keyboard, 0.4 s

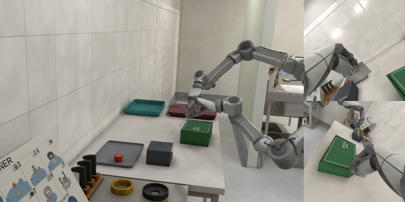R 279 499 1850, 0 99 -11, -51 -9 -86, 0, tips 18 45 134, 25 55 136, 6 54 135, -11 56 132. L 205 440 1566, -66 74 16, 72 68 -17, 0, tips 17 -43 133, 25 -55 135, 7 -54 135, -11 -49 130. Base. Camera 626, 1 23 97, 100 -4 0

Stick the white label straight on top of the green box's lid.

L> d41 r1 w87 e1 j1
